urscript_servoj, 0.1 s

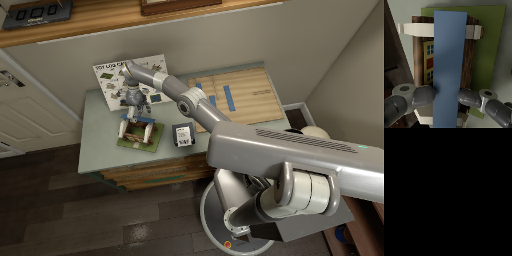R joints -27 75 20 31 -28 107 28, 594 479 130, -42 22 -88, 77 -42 -48, 27, tips 0 -28 159, 30 94 176, 0 22 161, -30 95 176. Torso joints 783. Base. Camera -70 266 1137, 45 -6 -89, -27 -96 -7
servoj([-0.4798, 1.3052, 0.3432, 0.5453, -0.4895, 1.8710, 0.4966])
rq_move(209)
set_thumb([0.000, -0.028, 0.159])
set_index([0.030, 0.094, 0.176])
set_middle([0.000, 0.022, 0.161])
set_ring([-0.030, 0.095, 0.176])
set_torso([0.783])
set_base([0.000, 0.000, 0.0000])

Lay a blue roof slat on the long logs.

servoj([-0.4770, 1.3081, 0.3465, 0.5575, -0.4829, 1.8419, 0.4953])
rq_move(234)
set_thumb([0.000, -0.012, 0.151])
set_middle([0.000, -0.002, 0.147])
set_ring([-0.030, 0.094, 0.176])
set_base([0.000, 0.000, 0.0002])
